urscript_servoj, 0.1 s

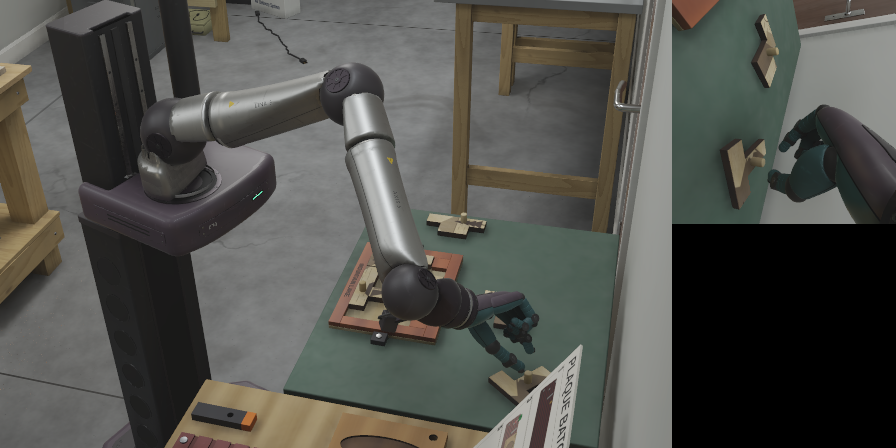R joints -15 71 -54 70 -67 -82 12, 731 9 59, 65 11 -75, -11 99 5, 14, tips 15 27 124, 15 67 125, 6 44 74, -10 40 66, -21 39 60. Torso joints 700. Base. Camera 1142 -951 982, -51 66 -55, 81 59 -5
servoj([-0.2626, 1.2472, -0.9391, 1.2272, -1.1743, -1.4342, 0.2031])
rq_move(218)
set_thumb([0.015, 0.027, 0.124])
set_index([0.015, 0.067, 0.125])
set_middle([0.006, 0.044, 0.074])
set_ring([-0.010, 0.040, 0.066])
set_little([-0.021, 0.039, 0.060])
set_torso([0.700])
set_base([0.000, 0.000, 0.0000])

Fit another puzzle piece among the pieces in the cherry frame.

servoj([-0.2457, 1.2727, -0.9262, 1.1935, -1.1598, -1.4219, 0.1964])
rq_move(219)
set_thumb([0.015, 0.026, 0.124])
set_index([0.015, 0.068, 0.125])
set_little([-0.021, 0.039, 0.059])
